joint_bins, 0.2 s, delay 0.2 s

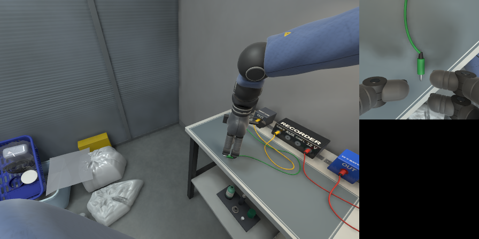R joints 123 0 -110 112 -59 23 -1, 563 200 59, 1 1 -100, -92 -40 -2, 21, tips 0 -23 158, 15 21 160, -15 21 160. Torso joints 454. Base. Camera 118 59 523, 58 55 -61, 69 -73 0

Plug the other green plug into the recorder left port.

128 128 128 128 128 128 128 36 128 128 128 128 128 128 128 128 128 128 128 128 128
